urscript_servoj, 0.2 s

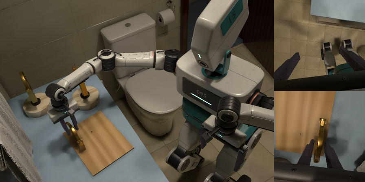R joints 100 47 -92 57 -87 98 108, 568 -421 864, 0 0 -100, 99 -13 0, 33. L joints 148 50 -111 119 -47 96 -116, 312 204 1004, 0 0 -100, 0 -100 0, 128. Torso joints 216. Base. Camera 838 450 1928, -43 -55 -72, -71 70 -11
servoj([1.7446, 0.8223, -1.6029, 1.0003, -1.5216, 1.7130, 1.8846]) # right
rq_move(189) # right
servoj([2.5807, 0.8666, -1.9336, 2.0711, -0.8187, 1.6710, -2.0181]) # left
rq_move(0) # left
set_torso([0.216])
set_base([0.000, 0.000, 0.0000])

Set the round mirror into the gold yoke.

rq_move(255) # right
